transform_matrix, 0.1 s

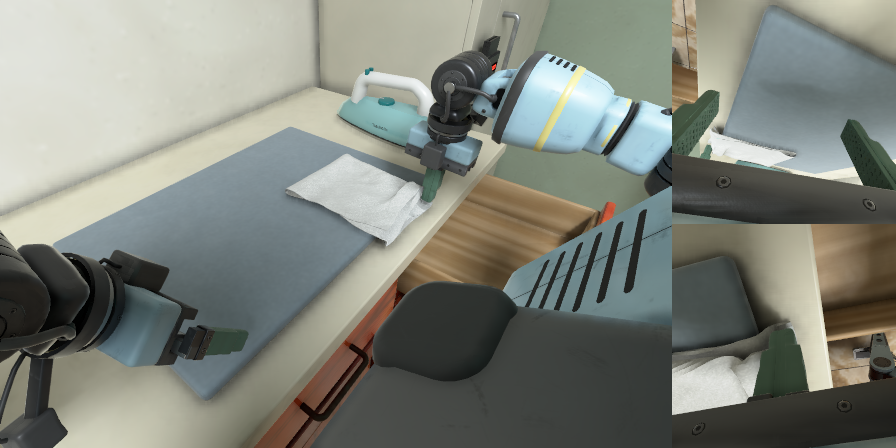R 372 -605 918, 6 1 -100, -100 0 -6, 0. L 435 -153 981, 13 -55 -83, 98 22 1, 110. Head -52 40. Camera 174 -68 1299, 47 -61 -64, -79 -61 0
right matrix: -0.002 -0.998 0.063 0.372 -1.000 0.002 0.014 -0.605 -0.014 -0.063 -0.998 0.918; gripper: 0.000
left matrix: -0.175 0.977 0.126 0.435 0.808 0.215 -0.549 -0.153 -0.563 0.005 -0.826 0.981; gripper: 0.110
head: -0.912 0.693

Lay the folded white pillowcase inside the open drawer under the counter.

right matrix: -0.001 -0.998 0.056 0.376 -1.000 0.002 0.008 -0.603 -0.009 -0.056 -0.998 0.948; gripper: 0.002
left matrix: -0.175 0.976 0.126 0.435 0.807 0.216 -0.549 -0.153 -0.563 0.005 -0.826 0.982
